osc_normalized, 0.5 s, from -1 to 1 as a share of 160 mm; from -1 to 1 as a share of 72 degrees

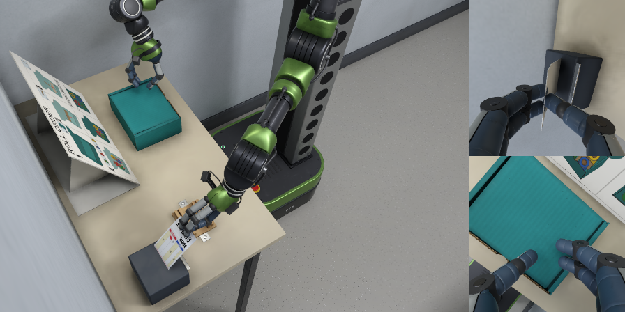R 529 -46 123, 26 12 -96, 69 -72 10, 23, tips 0 -20 145, 12 19 147, -12 21 146. L 663 470 150, 87 2 -49, -49 -1 -87, 0, tips 0 5 143, 12 -7 146, -12 -8 146. Base. Camera 879 905 1152, -35 -46 -82, -84 54 6

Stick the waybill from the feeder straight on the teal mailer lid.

[0.258, -0.124, 0.112, 0.134, 0.215, -0.454, 0.90, 0.000, 0.046, 0.000, 0.000, -0.044, 0.000, 0.000, -0.035, 0.000, -0.099, -0.736, 0.082, 0.000, -0.041, 0.091, 1.00, 0.000, 0.000, 0.000, 0.000, 0.000, 0.000, 0.000, 0.000, 0.000, 0.000, 0.000, 0.000]
